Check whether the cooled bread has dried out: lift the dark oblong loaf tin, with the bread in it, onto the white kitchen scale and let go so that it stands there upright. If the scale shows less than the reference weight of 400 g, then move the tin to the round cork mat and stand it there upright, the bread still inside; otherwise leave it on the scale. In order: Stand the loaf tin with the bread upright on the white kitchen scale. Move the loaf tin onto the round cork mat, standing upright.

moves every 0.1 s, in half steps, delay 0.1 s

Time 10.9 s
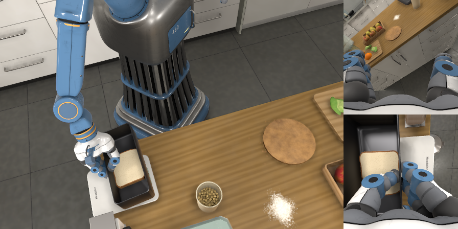C558 R441694331527587458405518476000t500490614i516507619m486510620e446591403 L553657470507546411408538512115t500572616i515429617m485429617e535566555

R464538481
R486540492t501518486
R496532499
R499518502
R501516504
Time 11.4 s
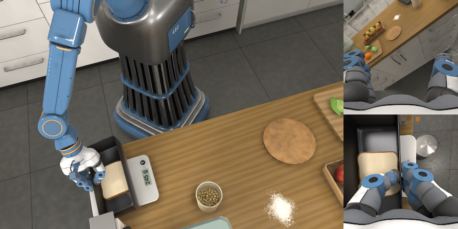C558 R431702325527586457405517476000t500490614i516507619m485509620e442601398 L553657471507545411408538512115t500572616i515429617m485429617e535566555

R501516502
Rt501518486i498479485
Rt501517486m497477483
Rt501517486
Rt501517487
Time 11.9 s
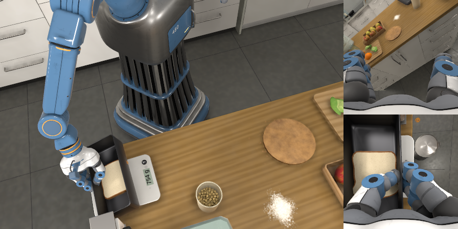C558 R431703326527586457405518476000t500490614i516508619m485508620e441602398 L553657471507545411408538512115t500572616i515429617m485429617e535566555

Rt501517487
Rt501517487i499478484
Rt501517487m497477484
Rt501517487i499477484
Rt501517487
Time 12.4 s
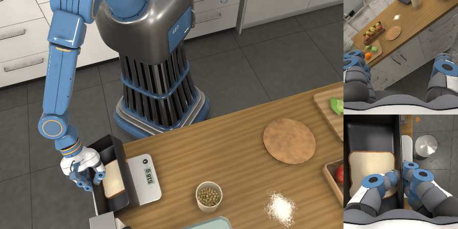C558 R431703326527586457405518476000t500490614i516508620m485507619e441602398 L553657471507545411408538512115t500572616i515429617m485429617e535566555

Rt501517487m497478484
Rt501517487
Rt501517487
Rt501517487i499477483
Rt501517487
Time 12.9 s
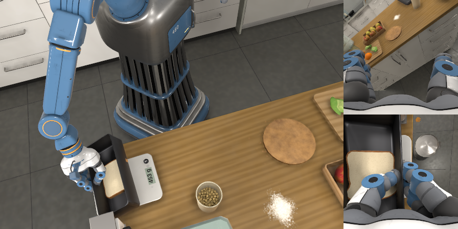C558 R432703326527586457405518476000t500490614i515508620m485507619e441602397 L553657471507545411408538512115t500572616i515429617m485429617e535566555

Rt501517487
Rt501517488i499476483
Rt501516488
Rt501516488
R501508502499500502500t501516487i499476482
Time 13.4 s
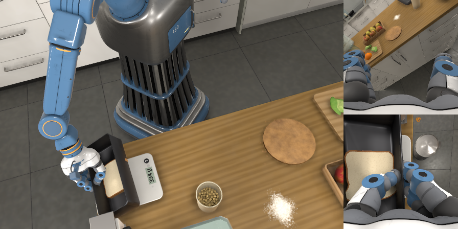C558 R432703326527586457405518476000t500490614i515508620m485507619e441602397 L553657471507545411408538512115t500572616i515429617m485429617e535566555

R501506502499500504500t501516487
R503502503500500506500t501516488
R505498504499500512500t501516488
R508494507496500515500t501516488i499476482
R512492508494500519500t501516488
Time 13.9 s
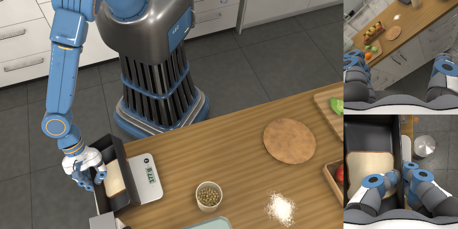C558 R433703326522587456404512476000t500490614i515508620m485507619e444599399 L553657470507545411408538512115t500572616i515429617m485429617e535566555

R515494506494500521500t501516488
R517496505494500521500t501517488e529484508
R517494505495500517500t501517488i499477483
R513496504496500513500t501517487
R507498504498500508500t501517487
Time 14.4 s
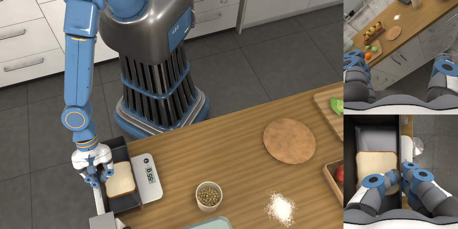C558 R436702327507587451403494475000t500489615i515507619m485508620e449595401 L553657470507546411408538512115t500572616i515429617m485429617e535566555

Rt501517487
Rt501517487
Rt501517487
Rt501517487
R499498502499500502500t501511492i499484489m498484490
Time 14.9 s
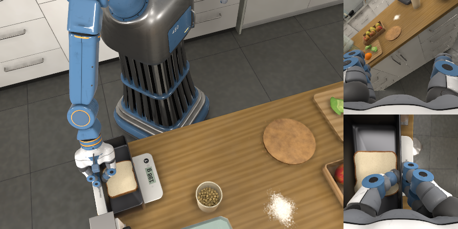C558 R437702328504587450404490475000t500490615i515508619m485508620e450595401 L553657470507546411408538512115t500572616i515429617m485429617e535566555

Rt500503498i500496498m499496498
Rt500499500i500501499m500501499
Rt500499500i500502497m500504498
Rt500498500i500504498m500503497
Rt500498499i500504497m500505498
